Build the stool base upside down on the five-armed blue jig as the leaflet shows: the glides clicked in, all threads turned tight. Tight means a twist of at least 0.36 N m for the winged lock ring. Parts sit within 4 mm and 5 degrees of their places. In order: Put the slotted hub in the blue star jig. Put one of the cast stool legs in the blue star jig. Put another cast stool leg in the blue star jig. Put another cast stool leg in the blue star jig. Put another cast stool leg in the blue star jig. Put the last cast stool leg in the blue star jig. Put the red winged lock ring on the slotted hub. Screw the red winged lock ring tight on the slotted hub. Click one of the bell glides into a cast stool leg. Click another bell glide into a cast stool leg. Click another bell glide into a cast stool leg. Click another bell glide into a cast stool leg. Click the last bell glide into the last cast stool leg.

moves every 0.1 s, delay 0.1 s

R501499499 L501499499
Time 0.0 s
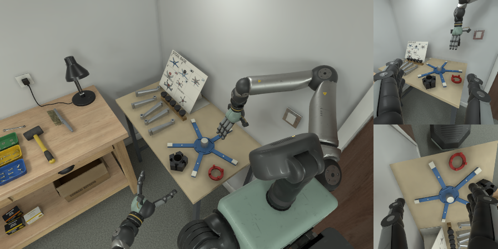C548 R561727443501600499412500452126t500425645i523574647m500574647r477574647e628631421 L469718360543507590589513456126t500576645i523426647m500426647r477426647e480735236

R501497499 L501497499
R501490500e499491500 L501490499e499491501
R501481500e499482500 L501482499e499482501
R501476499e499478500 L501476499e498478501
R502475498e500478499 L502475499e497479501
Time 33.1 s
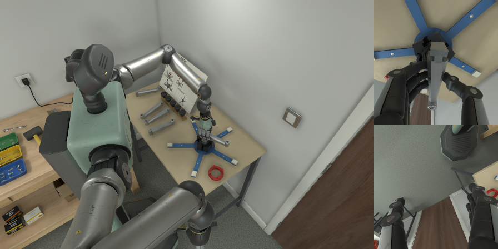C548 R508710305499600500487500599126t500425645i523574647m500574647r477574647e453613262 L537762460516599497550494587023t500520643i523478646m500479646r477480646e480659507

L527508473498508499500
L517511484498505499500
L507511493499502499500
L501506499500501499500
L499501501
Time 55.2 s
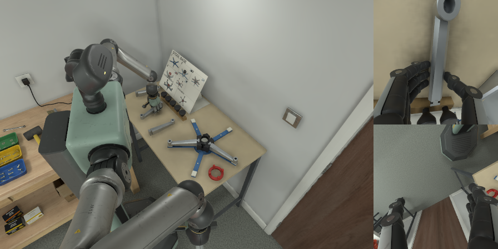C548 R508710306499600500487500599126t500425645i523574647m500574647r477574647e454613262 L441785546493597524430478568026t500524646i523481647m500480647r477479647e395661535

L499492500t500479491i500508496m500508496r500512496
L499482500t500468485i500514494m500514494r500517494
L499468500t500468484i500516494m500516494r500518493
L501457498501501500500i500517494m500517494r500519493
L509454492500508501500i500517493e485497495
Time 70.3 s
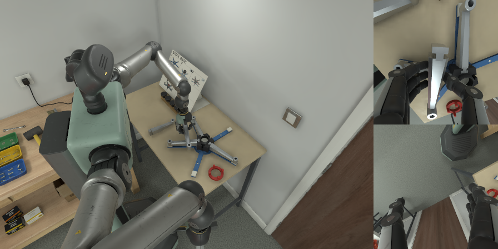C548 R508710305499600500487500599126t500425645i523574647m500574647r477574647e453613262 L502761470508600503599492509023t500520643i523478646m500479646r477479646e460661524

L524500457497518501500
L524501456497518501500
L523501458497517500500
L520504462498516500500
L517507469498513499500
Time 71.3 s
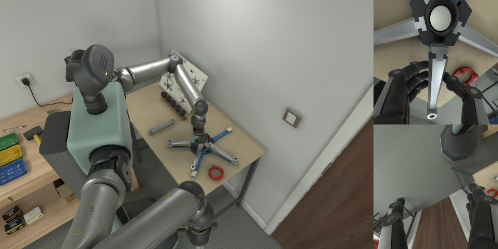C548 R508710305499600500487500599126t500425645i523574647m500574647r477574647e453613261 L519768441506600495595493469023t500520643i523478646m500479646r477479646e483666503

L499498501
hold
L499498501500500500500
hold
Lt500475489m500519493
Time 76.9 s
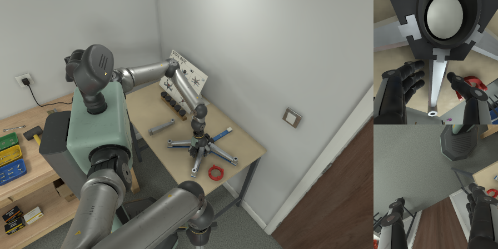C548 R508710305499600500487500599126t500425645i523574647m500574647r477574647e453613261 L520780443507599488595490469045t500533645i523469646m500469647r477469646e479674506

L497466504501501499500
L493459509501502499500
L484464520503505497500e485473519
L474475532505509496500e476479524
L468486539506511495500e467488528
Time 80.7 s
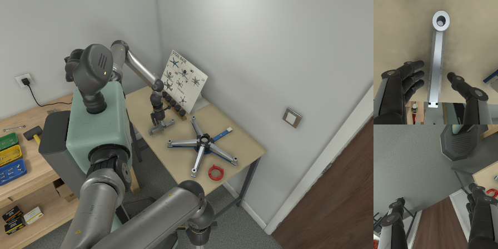C548 R508710306499600500487500599126t500425645i523574647m500574647r477574647e454613261 L456784501500600501557500418043t500532645i523469646m500470647r477470646e410665537

L498506500500500500500t500489500i500511500m500511500r500510500
Lt500488500i500511500m500512500r500511500
Lt500495500m500507500r500507501
Lt500492497i500502499m500503499r500502499
L500498500t500481491i500506497m500508496r500508496
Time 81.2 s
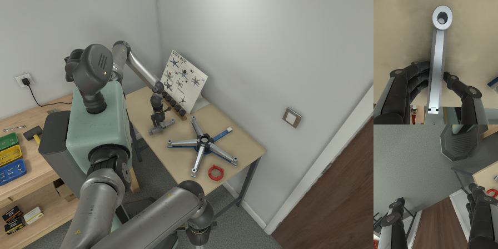C548 R508710306499600500487500599126t500425645i523574647m500574647r477574647e454613261 L456785501500600501557501418024t500523646i523481646m500480647r477479647e411665537

L500492500t500470484i500512495m500514494r500514494
L499482500t500471485i500514495m500516494r500516495
L499470499t500471485i500516494m500518493r500517494
L500459499t500472486
L509455498501500499500
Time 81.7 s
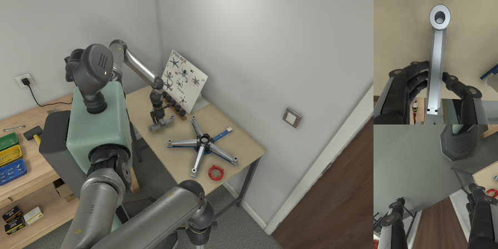C548 R508710306499600500487500599126t500425645i523574647m500574647r477574647e454613261 L456773501500600500557500418021t500519644i523480646m500480646r477479646e404663536

L521459496502500498500
L536472493502500497500
L547487490503500495500
L552495489503500495500
L552496489503500495500e552496498
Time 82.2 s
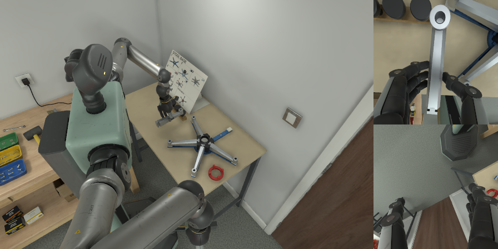C548 R508710306499600500487500599126t500425645i523574647m500574647r477574647e454613262 L477761497507600504558499418021t500519644i523480646m500480646r477479646e420661537

L550496489502500495500e550495492
L550496489502500496500
L550497489
L551498489501499499500
L553498490501499500500
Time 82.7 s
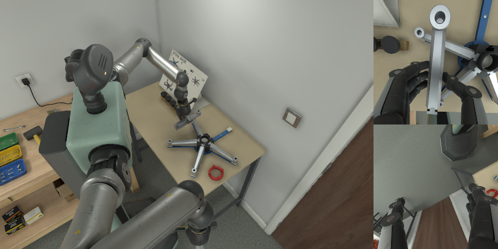C548 R508710305499600500487500599126t500425645i523574647m500574647r477574647e453613262 L503761492512599507558499418021t500519644i523480646m500480646r477479646e442660532

L552499490500500501500
L552500489500500503500e548498472
L551500489500500504500e548498467
L552500489499500504500e547501463
L550502490499499504500e545503459
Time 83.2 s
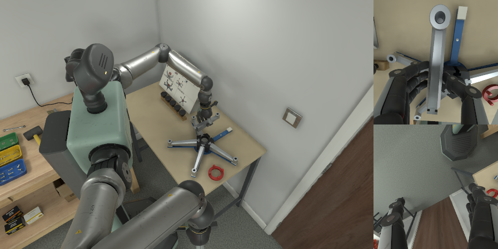C548 R508710305499600500487500599126t500425645i523574647m500574647r477574647e453613261 L535762486505600507558502419021t500519644i523480646m500480646r477479646e473660514

L544505492499499504500e538506458
L535508494499500503500
L522511496500500502500
L510511499
L502507501
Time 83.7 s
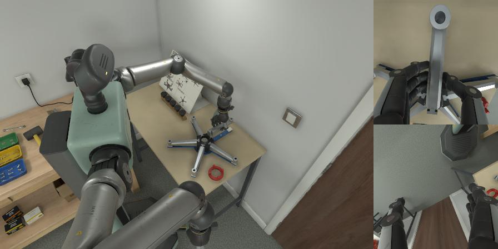C548 R508710305499600500487500599126t500425645i523574647m500574647r477574647e453613261 L552767483499600506558505419021t500519644i523480646m500480646r477479646e488664496

hold
hold
Lt500473487r500518493
hold
hold
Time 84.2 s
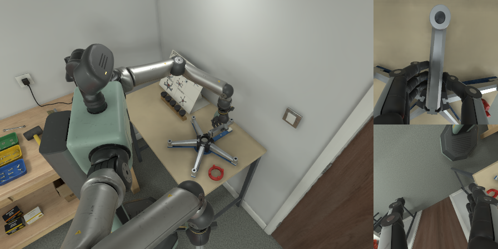C548 R508710305499600500487500599126t500425645i523574647m500574647r477574647e453613261 L552768483500600506558505419021t500519644i523480646m500480646r477479646e488665496

hold
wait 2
L499501501
L500504501500501500500
L499505500
L498504500
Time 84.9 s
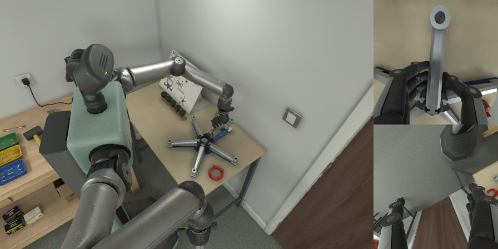C548 R508710305499600500487500599126t500425645i523574647m500574647r477574647e453613261 L553769483500600506558505419021t500519644i523480646m500480646r477479646e488666495

L498503500
L497502499
L497502499
L498504500
L499505501499500500500
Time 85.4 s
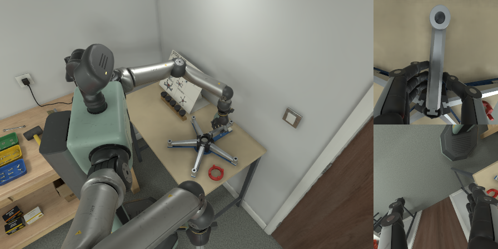C548 R508710305499600500487500599126t500425645i523574647m500574647r477574647e453613261 L552772483500600506558505418021t500519644i523480646m500480646r477480646e488667495

L499505501
L499503501
L499500500500500500500
hold
hold
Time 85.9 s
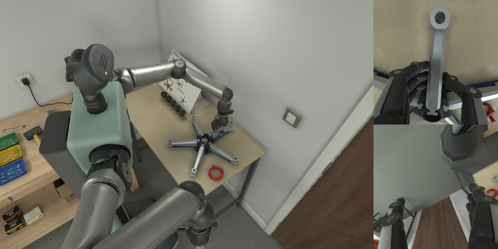C548 R508710305499600500487500599126t500425645i523574647m500574647r477574647e453613261 L552774483499600505557505418021t500519644i523480646m500480646r477480646e489668494

L499503500501500499500
L498507500
L498510500
L499510501500499499500
L499510501
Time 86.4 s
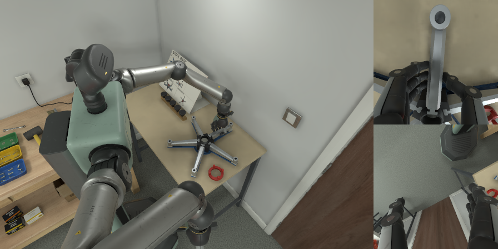C548 R508710305499600500487500599126t500425645i523574647m500574647r477574647e453613261 L552778482500600506558505418021t500519644i523480646m500480646r477480646e489671493

L499508500500500500500
L499506500
L499505500499500501500t500479491i500512496m500514495r500514495
Lt500493498i500504499m500505499r500505499
Lt500501500i500499500m500499500r500500501
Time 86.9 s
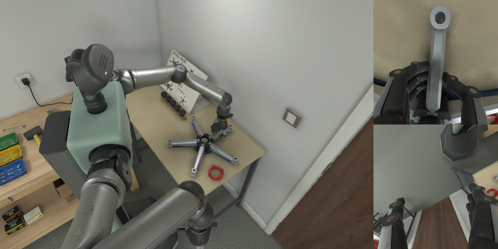C548 R508710305499600500487500599126t500425645i523574647m500574647r477574647e453613261 L552781483499600505558505418022t500520644i523480646m500480646r477479646e489673491

Lr500499500
Lt500501500i500499500
Lm500499500r500500499
Lt500503500i500497500m500498500r500498500
Lt500508500i500493500m500493500r500493500
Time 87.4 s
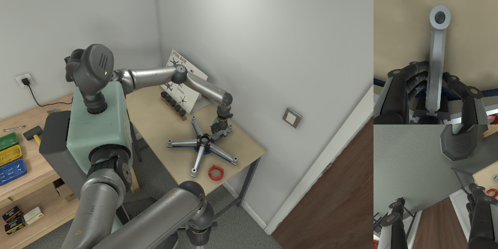C548 R508710305499600500487500599126t500425645i523574647m500574647r477574647e453613261 L552782482499600505558505418027t500522644i523478646m500477647r477477646e490673491

Lt500511500i500490500m500491500r500490500
Lt500508501i500493500m500494500r500493500
Li500497500m500497500r500497500
hold
Lt500501500
Lt500501500
hold
L499499501
hold
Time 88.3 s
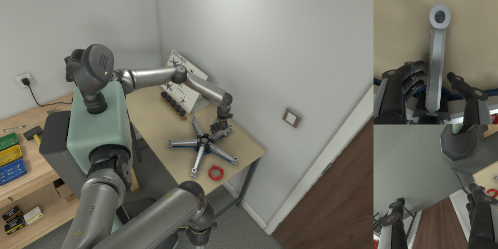C548 R508710305499600500487500599126t500425645i523574647m500574647r477574647e453613261 L552782483499600505558505419045t500532645i523469646m500469647r477468646e490673491

L498498501t500502500i500498500m500498500r500499500
L498489500t500506500i500495500m500494500r500495500
L498478500t500509500i500491500m500491500r500492500
L498464500500498499500t500511500i500489500m500489500r500489500
L497456496500494498500t500512500i500488500m500489500r500489500
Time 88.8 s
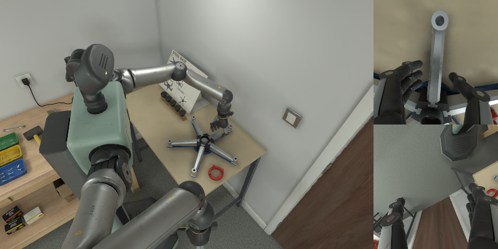C548 R508710305499600500487500599126t500425645i523574647m500574647r477574647e453613261 L552773482499600505559505419060t500539645i523461646m500461647r477461646e488668495

L496459487500483497500t500512500i500488500m500488500r500488500e495478510
L494469476499471495500t500513500i500488500m500488500r500488500e497482507
L493482471498465494500t500513500i500489500m500488500r500488500
L494490470497463493500t500513500i500489500m500488500r500488500
L493496470496463494500t500511500i500491500m500491500r500491500
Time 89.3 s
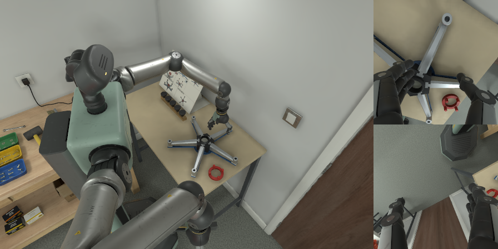C548 R508710305499600500487500599126t500425645i523574647m500574647r477574647e453613261 L550759470507600504591495459095t500557645i523444647m500443647r477443647e485662500

L493497470495463494500
L493499470494463495500t500503500e503507496
L494498470494463496500e506500492
L493498470494462497500e507501490
L493499470494462498500e509498487
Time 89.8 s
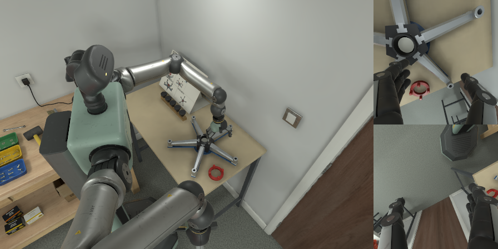C548 R508710305499600500487500599126t500425645i523574647m500574647r477574647e453613262 L547758453514599502595486529106t500563645i523439647m500439647r477438647e486664498

L494500470494463499500e511499483
L494500469494463501500e512499480
L493501470494463502500e513497478
L493501471495463503500e513497476
L494501471496462504500e514496472
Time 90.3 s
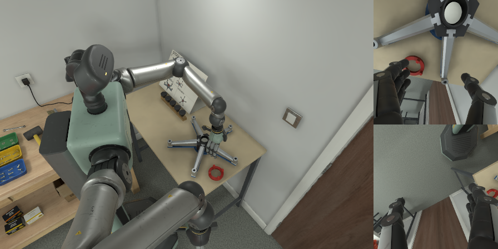C548 R508710305499600500487500599126t500425645i523574647m500574647r477574647e453613261 L544759437512599501559492580107t500563645i523438647m500438647r477438647e491663491

L494502470496462504500e514495470
L494505470497463504500e513500469
L495509471497463504500e512501468
L494522475498468504500e509510470
L496530480499475503500e506520473
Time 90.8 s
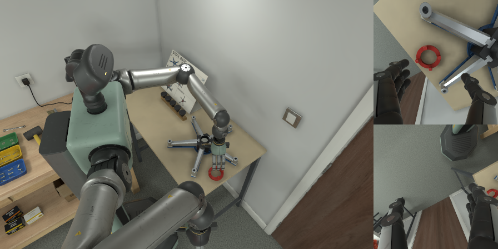C548 R508710305499600500487500599126t500425645i523574647m500574647r477574647e453613261 L542764419503600500488500599107t500563645i523438647m500438647r477438647e499663472

L496529489499485502500
L499519496
L499510501500499500500
L498503501500500500500
hold
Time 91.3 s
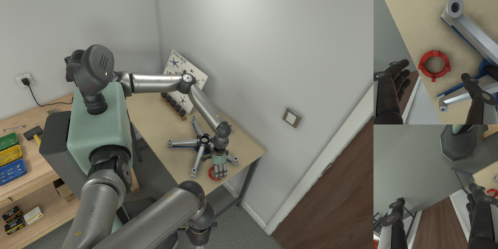C548 R508710305499600500487500599126t500425645i523574647m500574647r477574647e453613262 L541774416500600500475500597107t500563645i523438647m500438647r477438647e499670467

hold
hold
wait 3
L499499502
L498499502
hold
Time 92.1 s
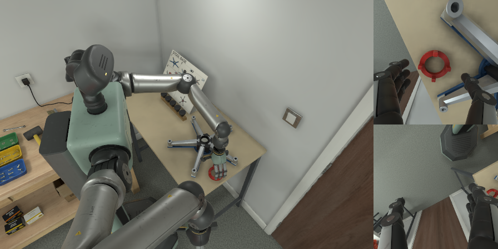C548 R508710305499600500487500599126t500425645i523574647m500574647r477574647e453613262 L541774417500600500475500597107t500563645i523438647m500438647r477438647e499670467

hold
hold
L500507499
L501516498
L501522498
L500524499t500498500i500502500m500501500r500502500
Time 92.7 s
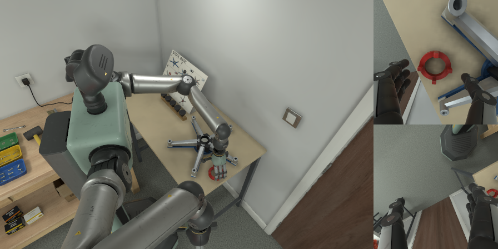C548 R508710305499600500487500599126t500425645i523574647m500574647r477574647e453613262 L542779416500600500475500597107t500563645i523438647m500438647r477438647e499674465

L499521499t500494500i500505500m500504500r500505500
L499516500499499500500t500491500i500509500m500507500r500508500
L499508501t500490500i500511500m500510500r500510500
Lt500492500i500511500m500511500r500511500
Lt500494500i500511500m500511500r500512500
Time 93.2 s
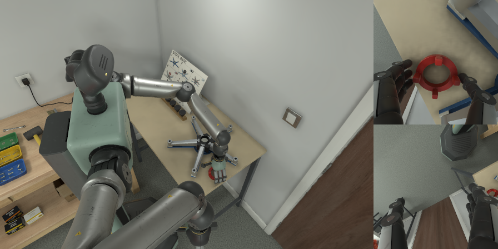C548 R508710305499600500487500599126t500425645i523574647m500574647r477574647e453613262 L542787416500600500474500597090t500555645i523448646m500447647r477448647e498679462

Lt500494500i500511500m500511500r500511500
Lt500499500i500502500m500502500r500501500
Lt500485500i500505500m500508500r500505500
Lt500470497i500511499m500514499r500511499
Lt500467496i500514499m500517499r500514499
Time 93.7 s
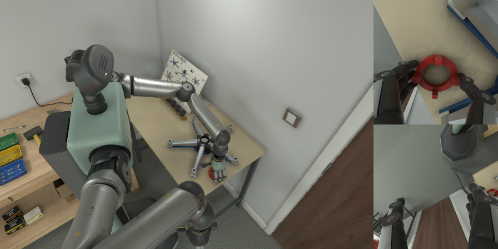C548 R508710305499600500487500599126t500425645i523574647m500574647r477574647e453613262 L542787415500600500474500597083t500552645i523457647m500451647r477456647e498679462

Lt500466494i500521497m500525497r500521497
Lt500465494r500522497
hold
hold
L498492501
L498483501
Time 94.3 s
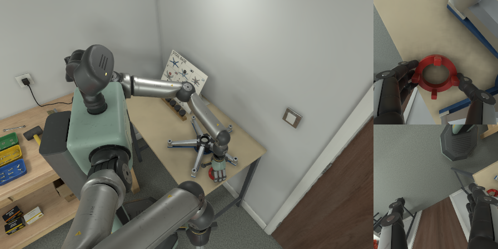C548 R508710305499600500487500599126t500425645i523574647m500574647r477574647e453613262 L542787415500600500474500597081t500550645i523458646m500451647r477456646e498678463

L499472501
L498464502e503477507
L497456507500497499500e502472514
L494455515500493498500
L490467527500487496500
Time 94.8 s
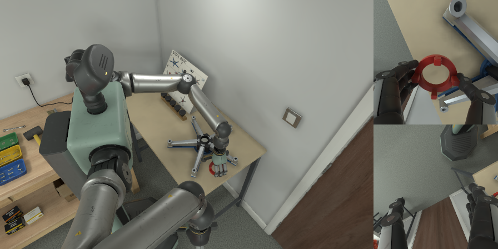C548 R508710305499600500487500599126t500425645i523574647m500574647r477574647e453613261 L541769417501600500471501596081t500550645i523458646m500451647r477456646e498666472

L488481538499482494500
L486491544498479495500
L486495545498478496500
L486498545498477498500e478500538
L486499544498477500500e477499535
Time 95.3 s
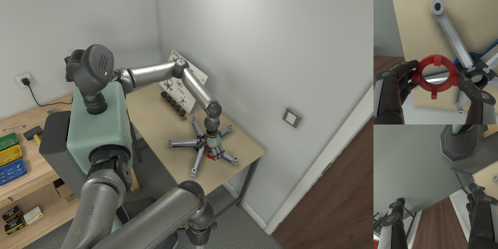C548 R508710306499600500487500599126t500425645i523574647m500574647r477574647e453613261 L535761439510599499439507579081t500550645i523458646m500451647r477456646e487664497

L487501544498478503500
L488504543499478506500
L489506540499480506500e488494515
L490508533500483505500e492493510
L493509522500489504500e494500506
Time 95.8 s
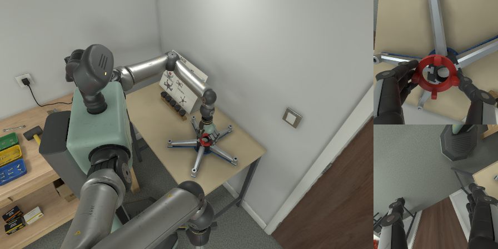C548 R508710305499600500487500599126t500425645i523574647m500574647r477574647e453613261 L529763461503600500412503548081t500550645i523458646m500451647r477456646e478663509

L495510512500494502500e499505501
L498506505
hold
hold
hold
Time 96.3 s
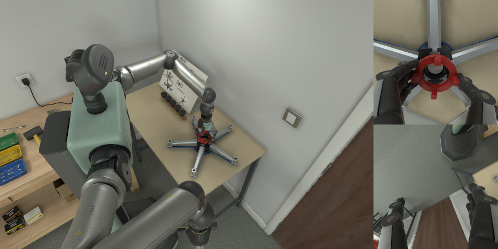C548 R508710305499600500487500599126t500425645i523574647m500574647r477574647e453613261 L528767466500600500409500541081t500550645i523458646m500451647r477456646e477664510

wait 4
L499501499500500499500
L499504497500500498500
L498505498
L498505499
L499505500
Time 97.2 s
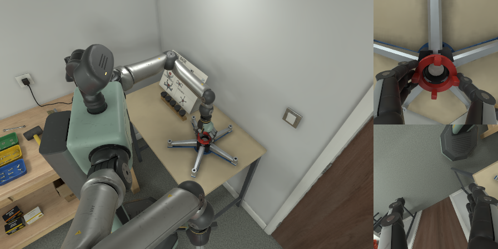C548 R508710305499600500487500599126t500425645i523574647m500574647r477574647e453613261 L527769465502600500409502541081t500550645i523458646m500451647r477456646e477666509

L499504501500503500500
L499502502500520500500
L499500501500539500500
L499500501500548500500e505490496
L499500502500549500500
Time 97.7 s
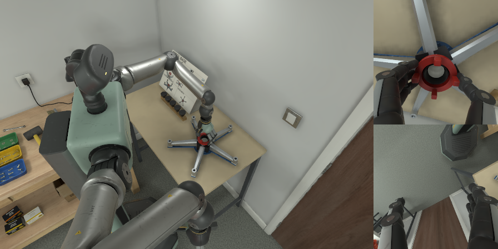C548 R508710305499600500487500599126t500425645i523574647m500574647r477574647e453613261 L528771465502600500431501573081t500550645i523458646m500451647r477457646e478664509

L500500502500549499500
L500500502501549499500
L500500501501549499500e507488494
L501501501500548500500
L501501501500549500500
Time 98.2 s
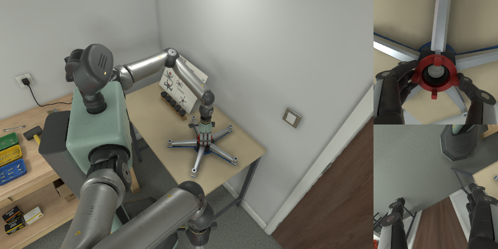C548 R508710305499600500487500599126t500425645i523574647m500574647r477574647e454613261 L527771465501600499517501599081t500550645i523458646m500451646r477457646e480658507

L501500501500549499500
L501501501500549499500e507489490
L502501500501548500500
L502501499501549500500e505497495
L502501499500549499500
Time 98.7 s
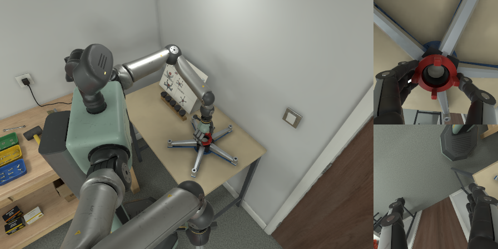C548 R508710305499600500487500599126t500425645i523574647m500574647r477574647e454613261 L528771466499600499589501546081t500550645i523458646m500451646r477457646e483653503

L501501499499549499500e502502497
L501501498500546500500t500473497i500515498m500519499r500516498
L501501498500529500500t500491500i500505500m500506500r500505500
Lt500501500i500499500m500499500r500499500
L500500498
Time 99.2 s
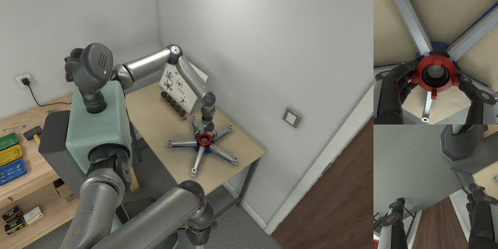C548 R508710305499600500487500599126t500425645i523574647m500574647r477574647e454613261 L528771466499600500597501476082t500550645i523456646m500450646r477455646e484652502

Lt500501500
Lt500501500i500501500m500501500r500501500
Lt500503500i500498500m500498500r500498500
Lt500507500i500492500m500494500r500492500
Lt500509500i500486500m500490500r500487500
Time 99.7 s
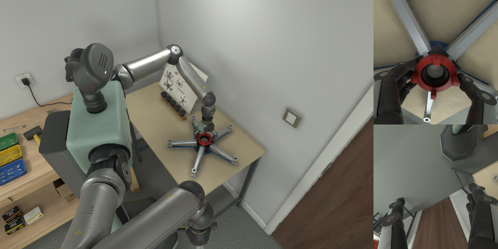C548 R508710305499600500487500599126t500425645i523574647m500574647r477574647e454613261 L529771465499600500597501476090t500554645i523452646m500446646r477451646e484652502

Lt500509500i500485500m500489500r500488500
Lt500505500i500492500m500495500r500493500
Lm500499500
Lm500503500
Li500501500
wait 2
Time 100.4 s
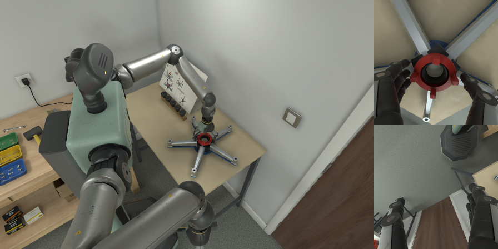C548 R508710305499600500487500599126t500425645i523574647m500574647r477574647e453613261 L529771465499600500597501476104t500562645i523440646m500440646r477440647e484652502

L489494491500495499500
L479490482500490498500
L473491484500488498500
L470494489500487500500
L470497490500487500500
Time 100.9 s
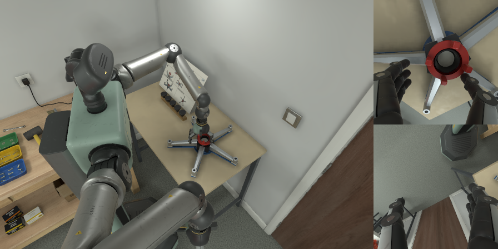C548 R508710305499600500487500599126t500425645i523574647m500574647r477574647e453613261 L518768458501600500600499493104t500562645i523440646m500440646r477440647e481652506

L472499489500487500500
L471500497500487500500
L469500508499488501500
L475500519499488501500t500497501
L486500527500487500500t500496501
